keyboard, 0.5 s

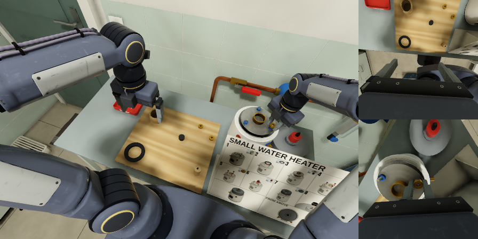R 381 605 386, 0 100 0, 44 0 -90, 25. L -112 429 318, 0 100 0, 94 0 -34, 110. Base. Head 20 56. Camera 811, 0 83 56, 100 0 0

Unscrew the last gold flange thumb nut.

R> q63 x14
